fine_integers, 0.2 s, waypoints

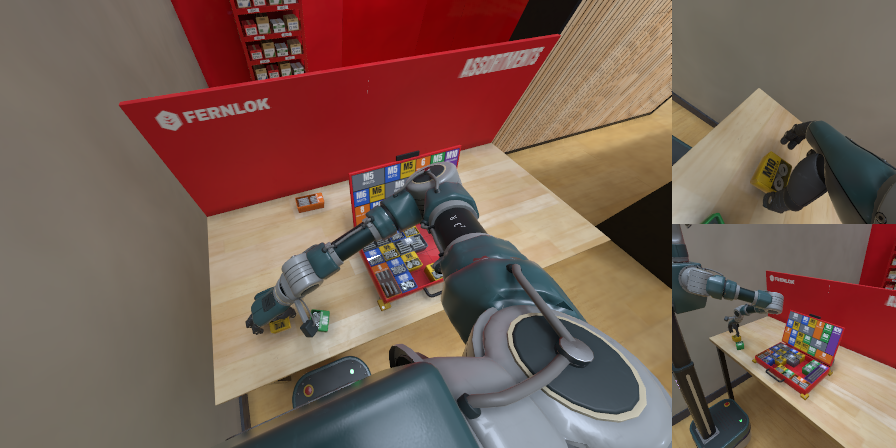R 298 81 67, 0 0 -100, -2 100 0, 74, tips 15 2 125, 24 91 125, 7 91 125, -10 40 66, -21 39 59. Base. Head -20 55. Camera 121 -27 713, 54 -19 -82, -34 -94 0
29832,8141,6671,354,-31397,63,7431,1503,193,12468,2389,9120,12530,655,9128,12545,-979,3997,6592,-2141,3875,5916,0,0,0,-3476,9610

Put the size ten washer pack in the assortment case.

30118,7981,5110,286,-31395,53,6261,1503,893,12468,2389,8220,12530,655,8328,12545,-980,3997,6603,-2094,3886,5835,-12,2,-2,-3472,9611
